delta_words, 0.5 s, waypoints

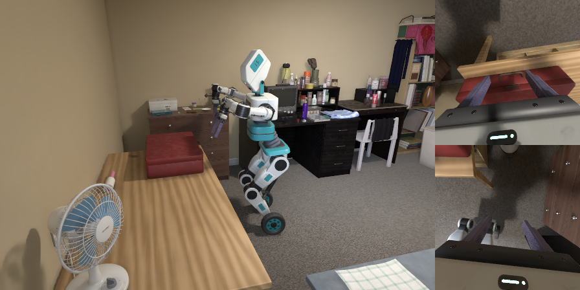R -37 591 2396, -7 100 -1, -10 0 100, 88. L -37 607 1955, -40 91 -9, 22 0 -97, 100. Base. Camera 783, -1 34 94, 100 2 0

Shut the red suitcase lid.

R near 1 tipaway 0 L down 2 tipaway 0
